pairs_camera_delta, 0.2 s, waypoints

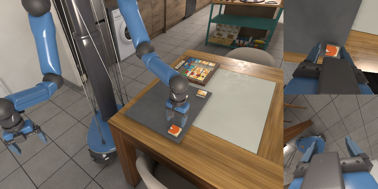R -474 220 730, 8 77 64, -87 37 -33, 94. L 168 127 824, 8 76 64, 79 34 -51, 66. Base. Camera 1452, -8 -77 -64

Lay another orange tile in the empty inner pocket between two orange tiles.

R: position x=+0 y=-1 z=+0 | L: position x=-6 y=+22 z=-16 rotation rx=-0.5 ry=-0.4 rz=+0.1 | base forward=+0 left=+0 turn_left=+0.0
